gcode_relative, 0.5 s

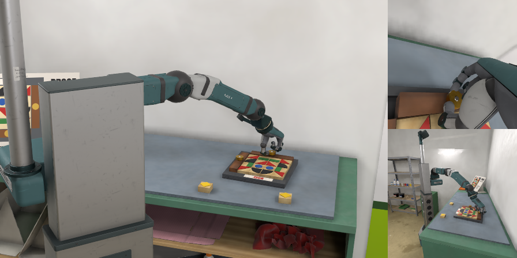R 179 -781 42, 8 0 -100, 3 -100 1, 9, tips 17 30 106, 20 63 108, 7 44 64. Base. Camera -1351 440 821, 82 -47 -33, -50 -87 2

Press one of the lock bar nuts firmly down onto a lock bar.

G91 G1 X2.0 Y-0.4 Z0.3 A0.0 B-10.7 C-13.6 S0.0
M100 (base) 0.1 0.0 0.0
